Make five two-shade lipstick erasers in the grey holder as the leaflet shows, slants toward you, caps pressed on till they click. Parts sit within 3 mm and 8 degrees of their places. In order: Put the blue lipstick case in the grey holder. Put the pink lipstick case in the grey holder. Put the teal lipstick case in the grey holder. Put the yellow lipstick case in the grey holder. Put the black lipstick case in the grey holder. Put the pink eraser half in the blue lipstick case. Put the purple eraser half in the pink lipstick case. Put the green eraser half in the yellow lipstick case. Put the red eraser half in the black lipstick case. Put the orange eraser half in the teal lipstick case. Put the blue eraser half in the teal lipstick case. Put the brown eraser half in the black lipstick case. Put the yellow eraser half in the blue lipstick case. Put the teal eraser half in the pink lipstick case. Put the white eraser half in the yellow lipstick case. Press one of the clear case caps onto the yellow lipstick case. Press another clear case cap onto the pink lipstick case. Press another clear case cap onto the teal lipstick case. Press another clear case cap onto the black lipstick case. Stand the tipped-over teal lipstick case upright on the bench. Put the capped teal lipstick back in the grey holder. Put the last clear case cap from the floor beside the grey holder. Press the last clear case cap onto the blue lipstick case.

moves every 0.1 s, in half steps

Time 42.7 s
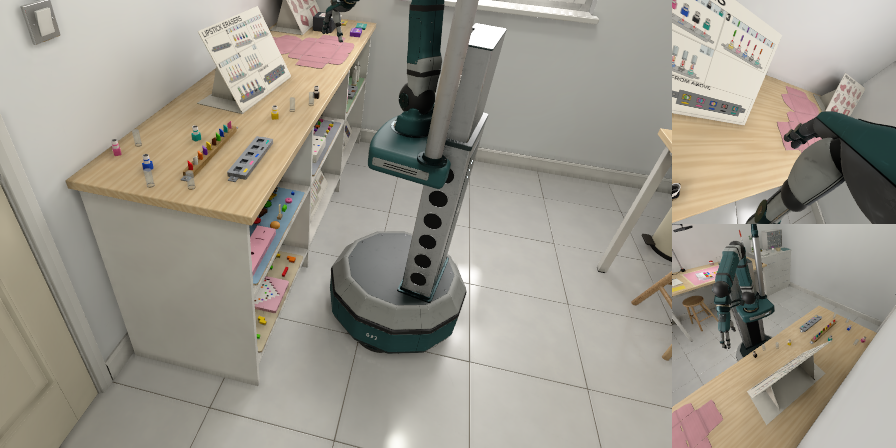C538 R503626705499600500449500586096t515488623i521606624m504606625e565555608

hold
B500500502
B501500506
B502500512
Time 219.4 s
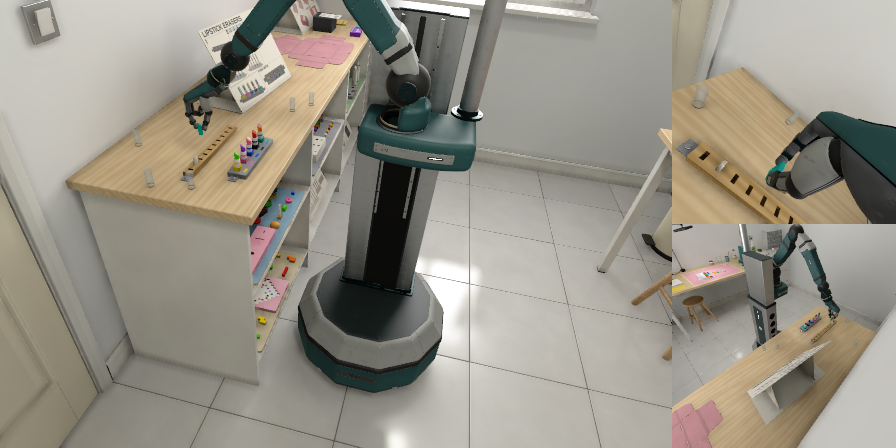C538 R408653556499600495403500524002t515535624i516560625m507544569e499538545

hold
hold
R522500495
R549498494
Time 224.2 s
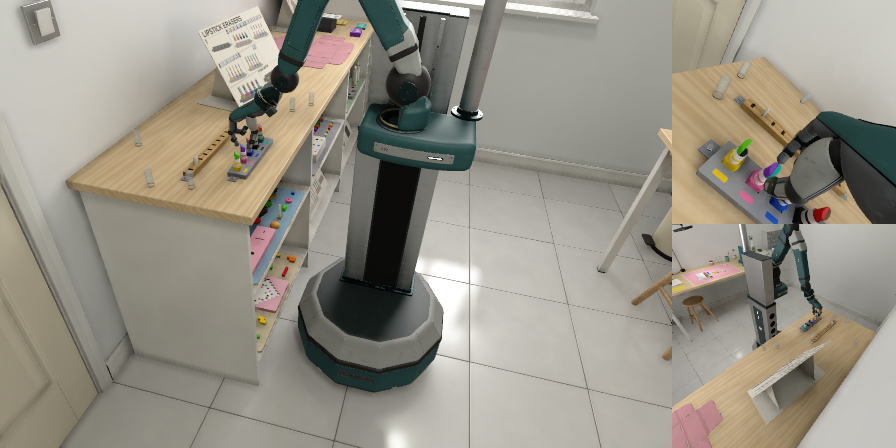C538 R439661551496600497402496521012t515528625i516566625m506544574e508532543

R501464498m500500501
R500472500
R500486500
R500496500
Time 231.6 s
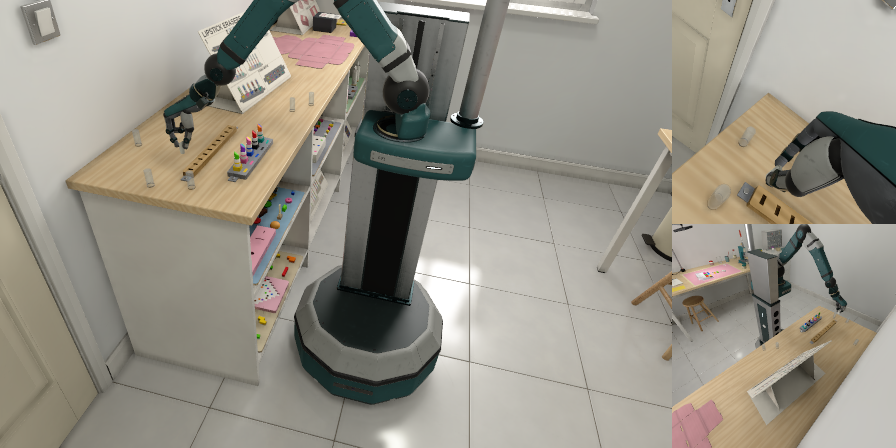C538 R401653529496599487403500523001t516535625i516559626m506544569e494539528

R513500499523464479500
R517498499530450472500
R519498500531442470500
R522500500530436469500
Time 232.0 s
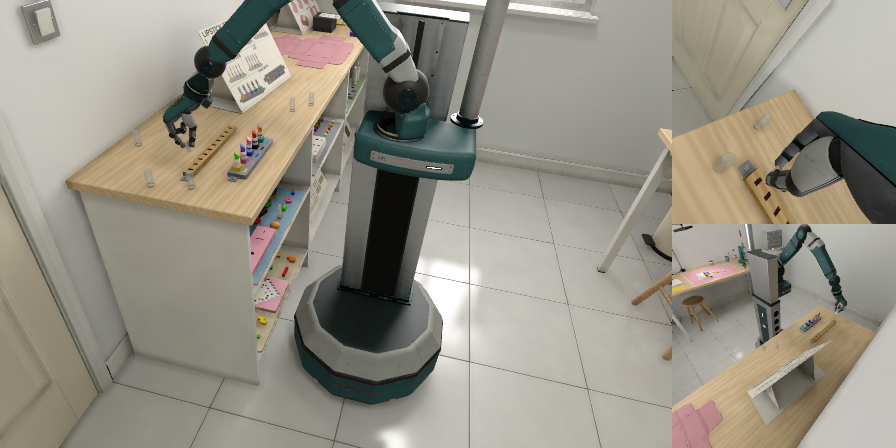C538 R405653530515598509402516491001t516535625i516559626m506544569e493539527

R522502500527434470500
R523502501524434470500
R525502502520432470500t500506498
R527500503518430469500
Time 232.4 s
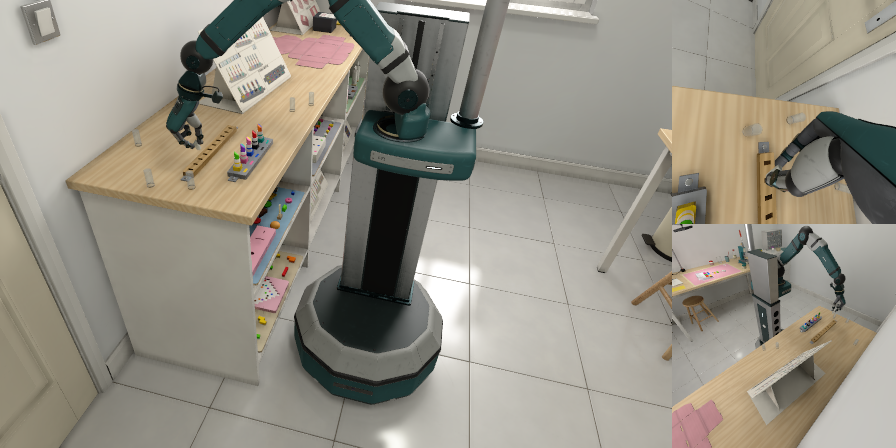C538 R411653531524590537422541452001t516535625i516559626m506544569e490542526

R527502503513430468500
R528502504511432469500
R528500504507432471500
R529500507502430471500
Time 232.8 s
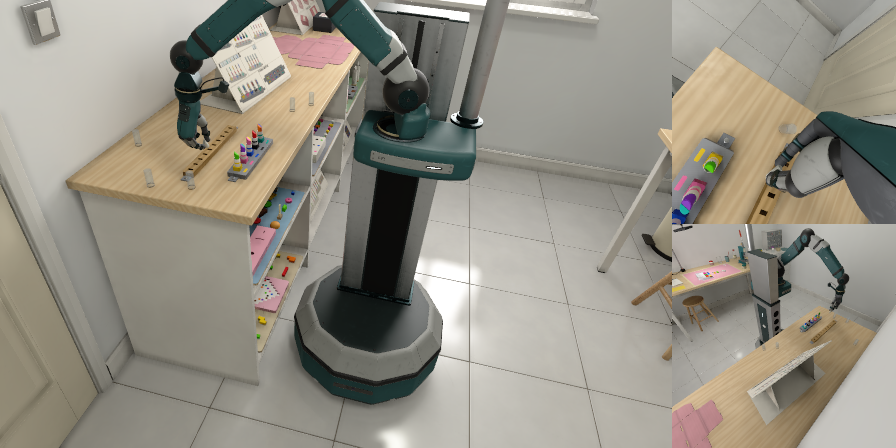C538 R416653532518581555465558426001t516535625i516559626m506544569e487544525

R531500508499430468500
R531500508495430468500
R530498510492430468500
R530498510486432470500
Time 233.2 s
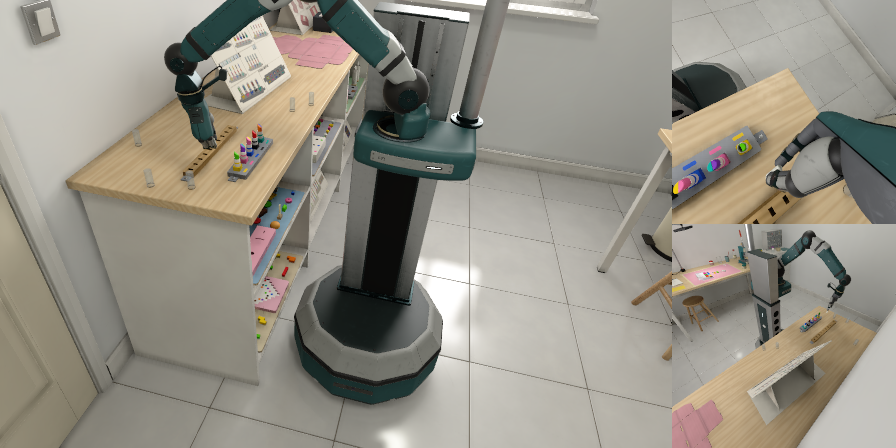C538 R422652534506580560520558421001t516535625i516559626m506544569e485547525

R531498511483432470500
R530498512479434470500
R529496514476436468500
R527496513470438469500
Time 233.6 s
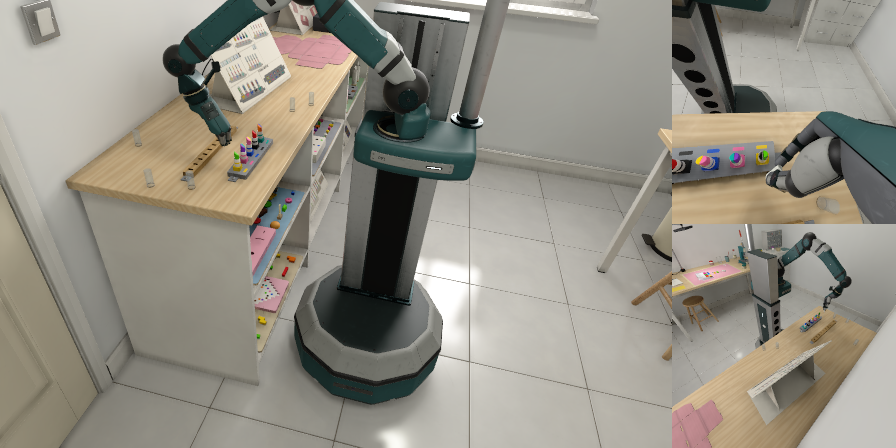C538 R429652537497588547567537435001t516535625i516559626m506544569e483549526

R527498513466438468500
R526498515461442468500
R525502514459448471500
R520516510466462478500
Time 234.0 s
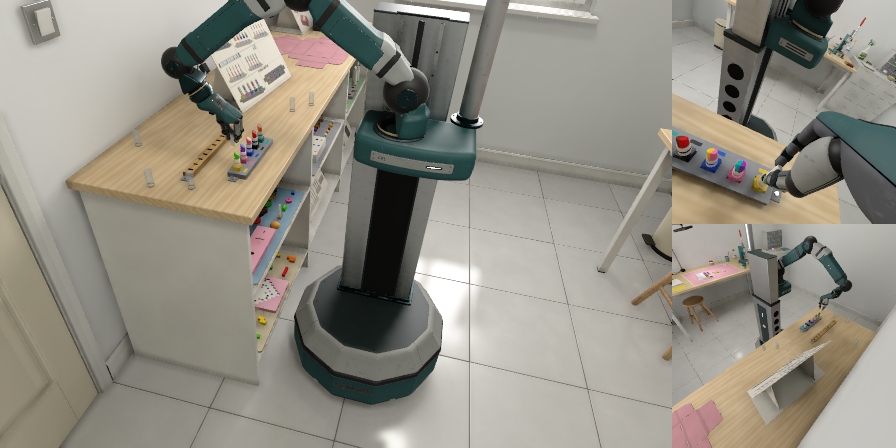C538 R434652539503598521593505465001t516535625i516559626m506544569e480553529

R511530505478476486500
R504536500490488493500
R501534498
R501520498
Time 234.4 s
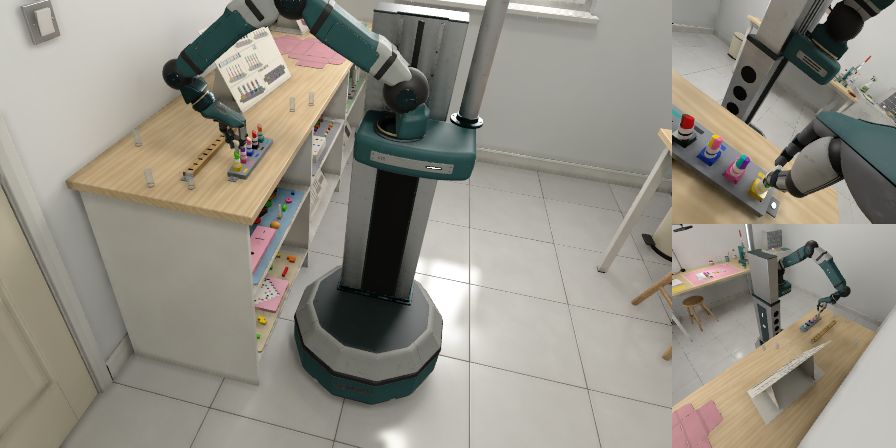C538 R436658540508599511597495476001t516535625i516559626m506544569e476558531

hold
hold
hold
R500500500499498502500t499506498i501494499
R500502500495494504500
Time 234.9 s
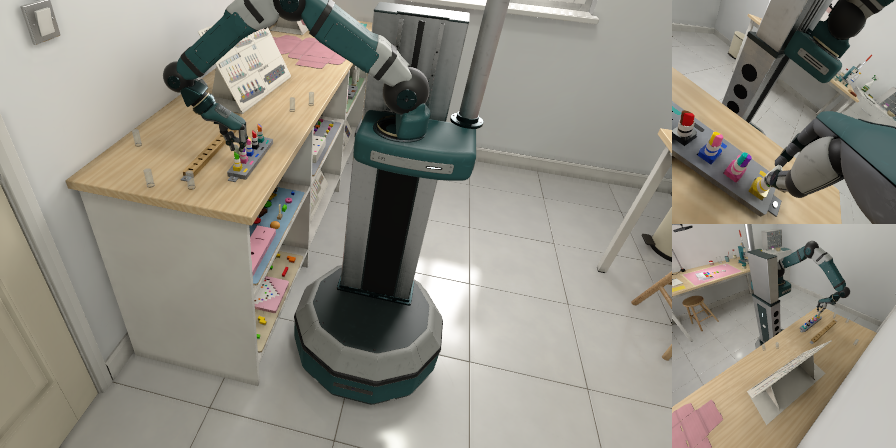C538 R436660539507599511597496476001t516535625i516559626m506544568e476558531

R498504499493494503500
R500508500497496501500
R500512500
R499512502
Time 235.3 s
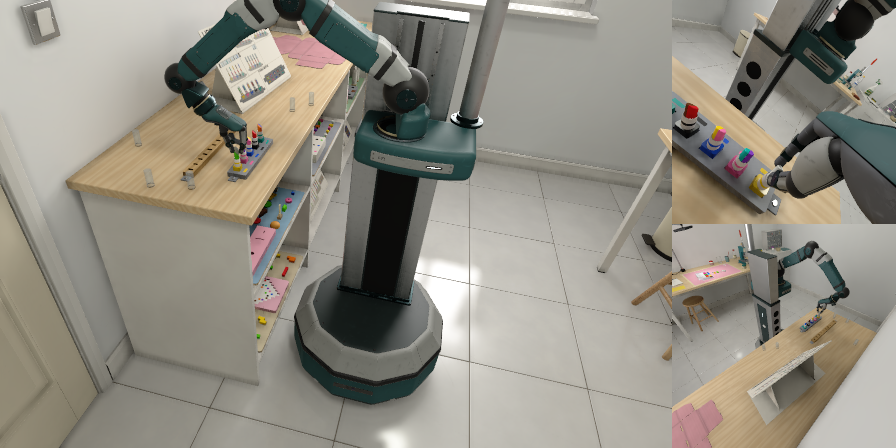C538 R436661539506599509598496479001t514536625i516559626m506544568e476559531

R499510502
R500510500
R500512500
R500512500
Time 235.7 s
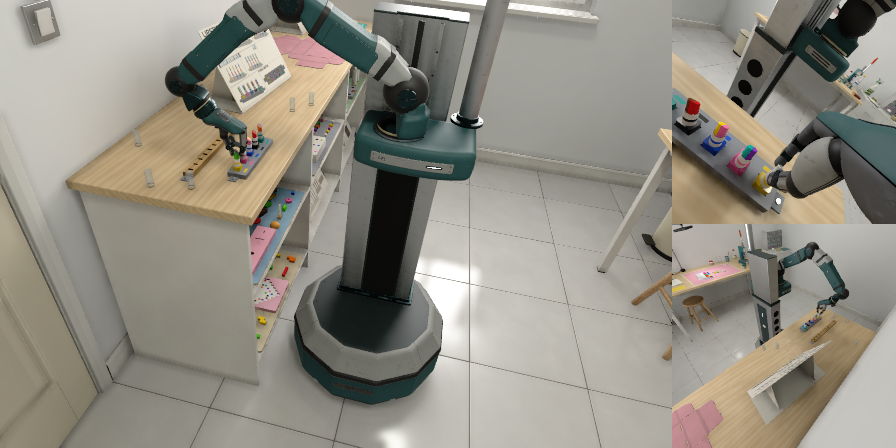C538 R436664539506599509598496479001t514536624i516559626m506544568e475560531

R500510500
hold
hold
hold
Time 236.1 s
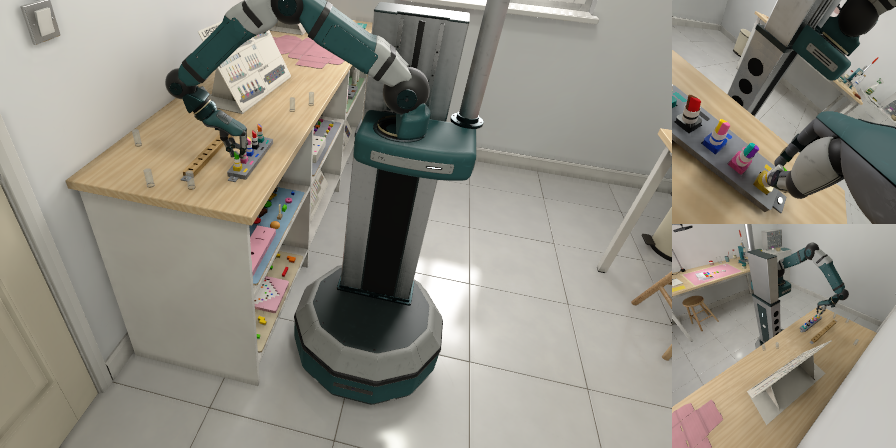C538 R436665539506599509598496479001t515536624i516559626m506544568e475560531

Rt501503499i500497499
Rt500499500i500499500
Rt500498500i500502500
Rt500496500i500504500
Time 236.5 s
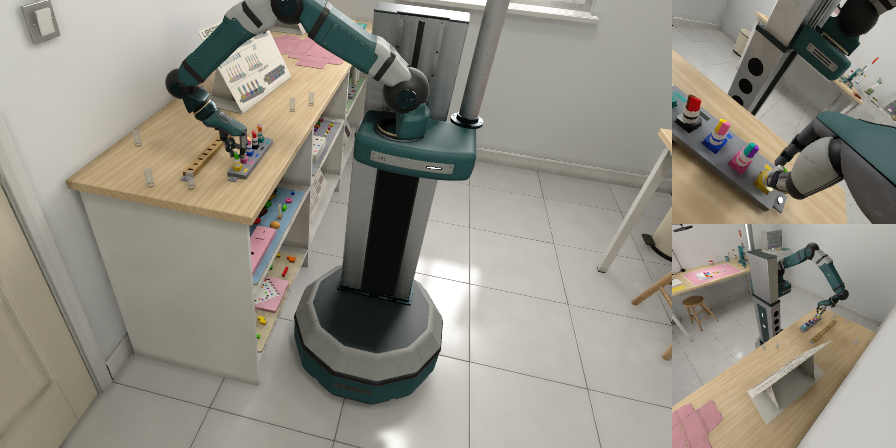C538 R436665539506599509598496479002t515535624i516560626m506544568e475560531

R500500500t500492500i499508499m500500502
hold
Rt500496500i499504500m500500502
Rt501499500i499500500m500500502
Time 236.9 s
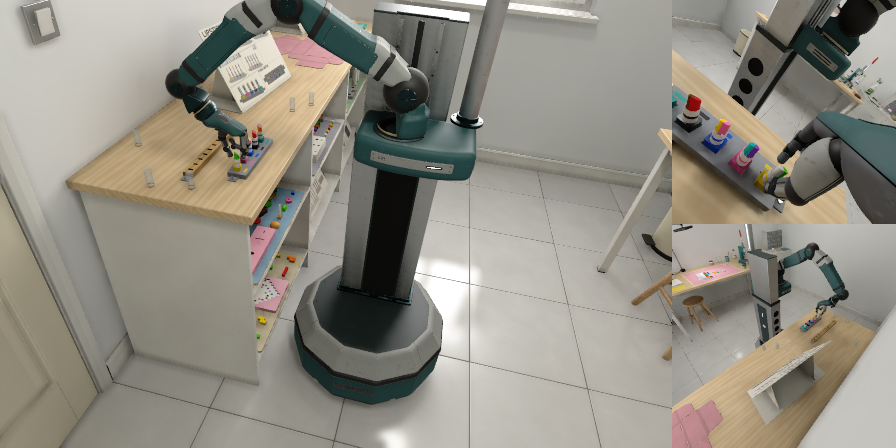C538 R436665539506599509598496479013t514528625i515567626m506544570e475560531

Ri500499500m500500502
Rm500500502
R500486500m500500502
R500466500i500499500m500500502
R502450501
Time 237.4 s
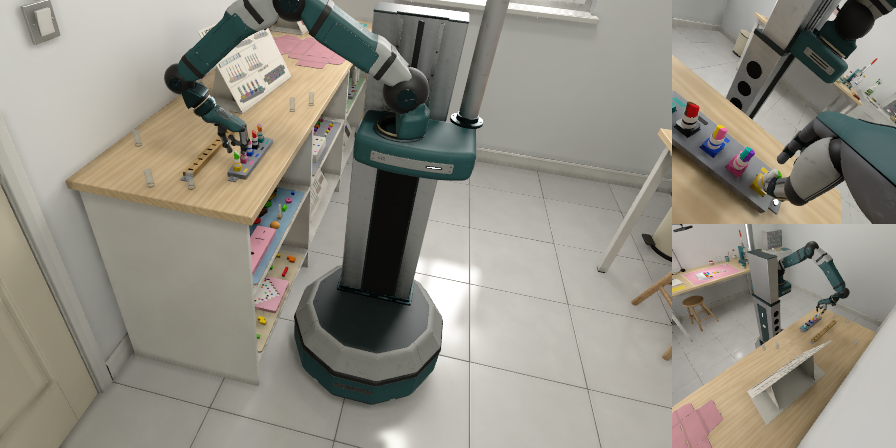C538 R436660539506599509598496479012t515527625i515566626m506544573e476559531

R502446501
R500458500500500500500
R500480500
R500494500
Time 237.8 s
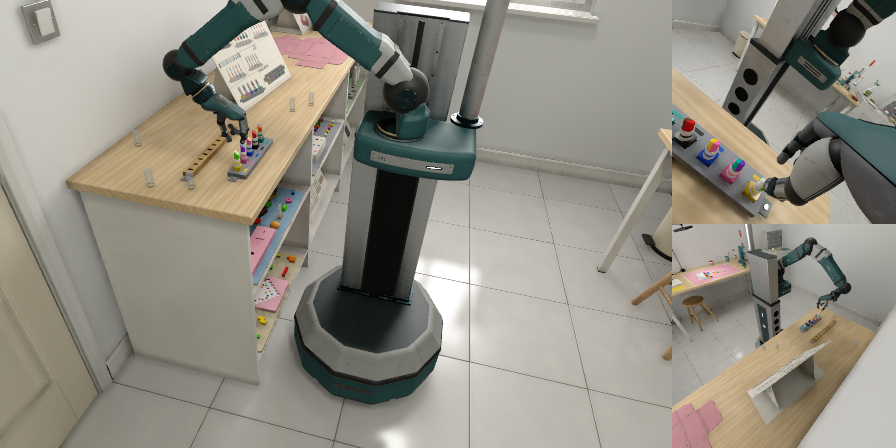C538 R436653540505599509598497479012t515527625i515566626m506544574e479554531

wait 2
Rt500499500i500502500m500500501
Rt500491502i500512502m499501511
Rt500477502i502525502m498512534
Rt500467499i506533499m497540547
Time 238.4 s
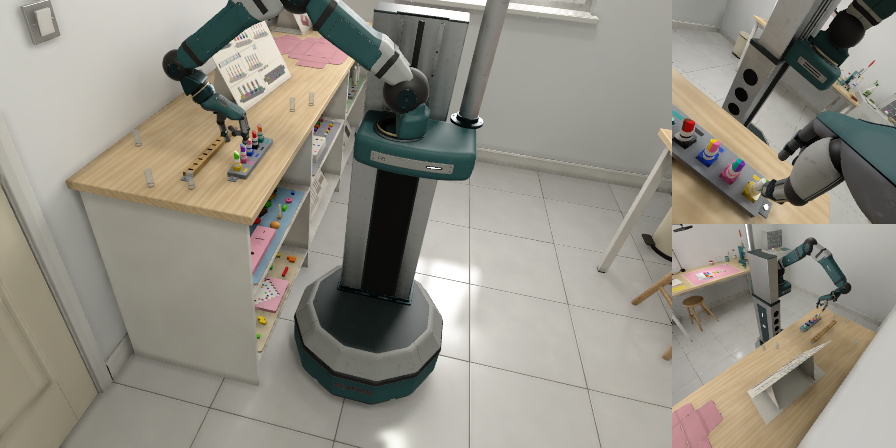C538 R436653540505599509598496479020t515523626i515573627m506543580e479554531

Rt500469497i507527497m500560539
Ri507517496m502545518
Ri504507498m503526502
Rm501511499
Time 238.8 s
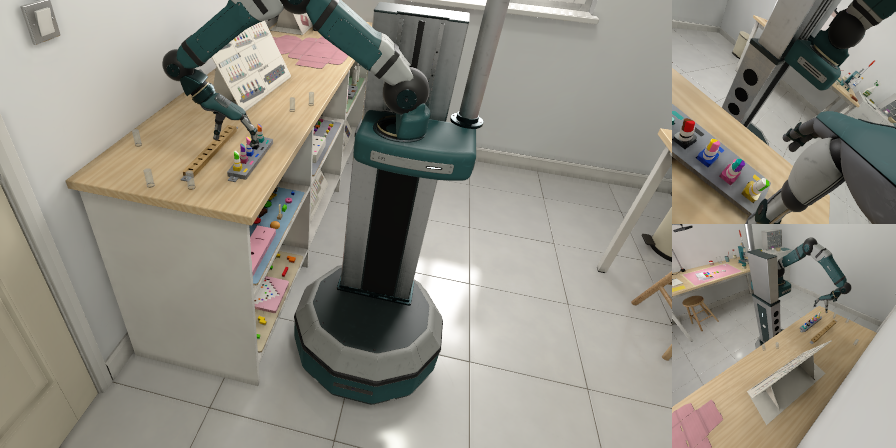C538 R436653540505599509598496479096t515489623i523605624m506599625e479554531

Rm500507500
Rt500506501i500496501m500495500
R490500493510510507500t500516501i500484501m500487500
R478502486524524515500
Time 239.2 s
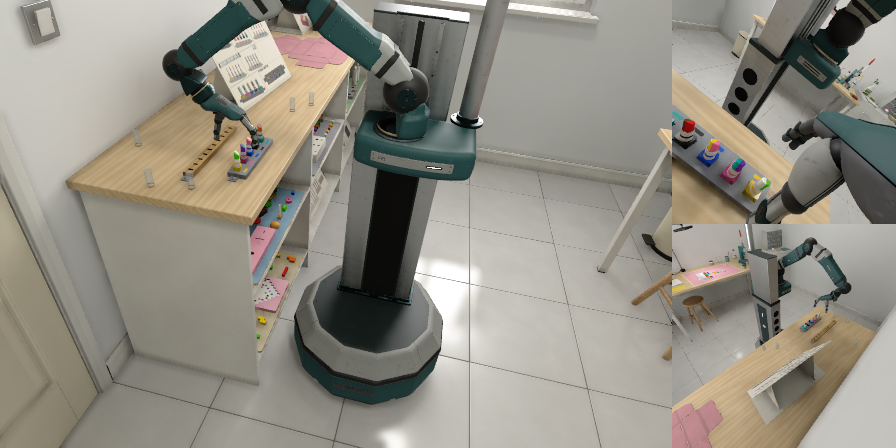C538 R435653539504599511597499477089t515495624i524600625m506599625e479554530

R466502478534538522500t500512500i500488500m500487500
R460502474538548527500t500512500i500489500m500488500
R454504475537556531500t500514500i500488500m500488500
R451504476533560533500t500513500i500488500m500488500
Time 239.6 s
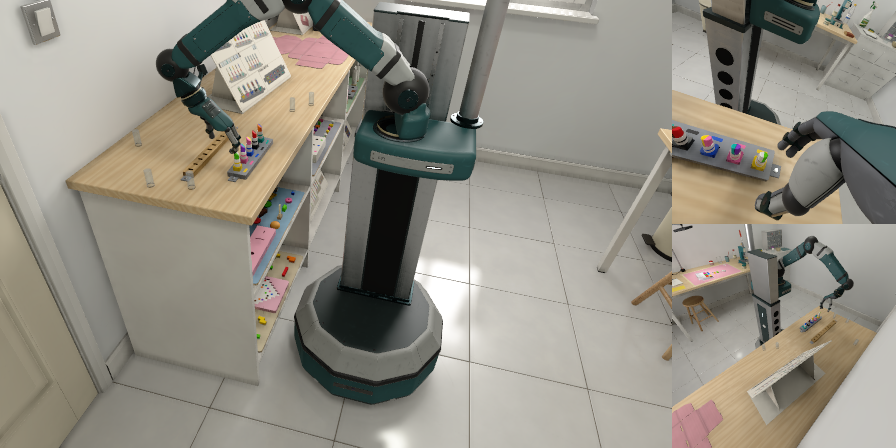C538 R428654535495594534586521453061t515509624i524585626m506585625e480553526

R452504478528562535500t500511500i500488500m500488500
R452502478523564534500t500499500i500499500m500499500
R451502480519566534500t500502500i500498500m500499500
R450502482514566533500t500503500i500497500m500496500
